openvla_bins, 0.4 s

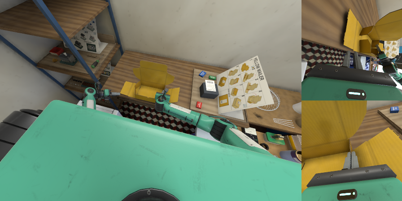R 114 -75 865, 23 -51 83, 96 24 -12, 2. L -277 -54 853, 76 -3 65, 64 -21 -74, 11. Base. Head 15 61. Camera 777, 0 -48 -88

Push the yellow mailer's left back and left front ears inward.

128 128 128 128 128 128 0 144 114 129 135 107 137 8 128 128 128 128 128
